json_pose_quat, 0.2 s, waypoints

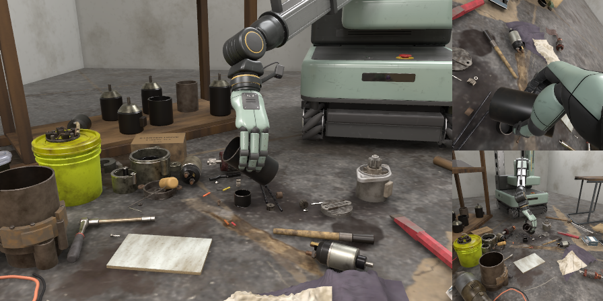R 713 -305 117, -8 -13 -99, 91 39 -13, 55, tips 15 9 125, 21 79 126, 4 80 126, -13 79 122. Camera 1528 -153 430, -91 -23 -34, -24 97 -2
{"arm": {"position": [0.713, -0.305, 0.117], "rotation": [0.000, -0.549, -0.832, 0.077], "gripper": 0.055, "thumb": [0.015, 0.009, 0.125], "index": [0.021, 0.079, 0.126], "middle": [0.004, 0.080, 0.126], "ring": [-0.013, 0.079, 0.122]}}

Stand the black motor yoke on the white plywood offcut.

{"arm": {"position": [0.752, -0.327, 0.118], "rotation": [-0.092, -0.539, -0.829, 0.115], "gripper": 0.040, "thumb": [0.016, 0.045, 0.117], "index": [0.021, 0.058, 0.122], "middle": [0.004, 0.067, 0.123], "ring": [-0.012, 0.074, 0.120]}}
